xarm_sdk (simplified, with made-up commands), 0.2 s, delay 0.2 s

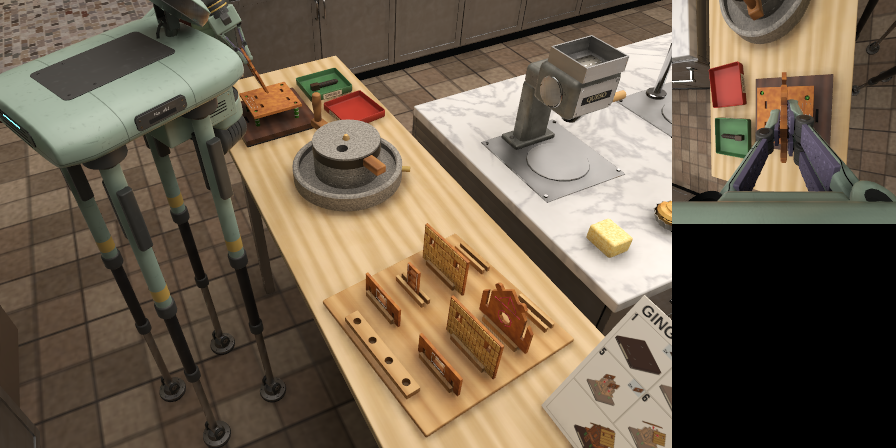R 476 174 247, 15 -43 -89, -88 35 -32, 7. Base. Camera -468 -1137 1045, 51 52 -69, 68 -73 -5
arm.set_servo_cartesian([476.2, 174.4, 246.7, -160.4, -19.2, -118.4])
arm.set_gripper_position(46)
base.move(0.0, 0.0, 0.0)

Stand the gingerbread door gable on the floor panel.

arm.set_servo_cartesian([466.2, 189.6, 202.5, -160.8, -19.0, -119.0])
arm.set_gripper_position(0)
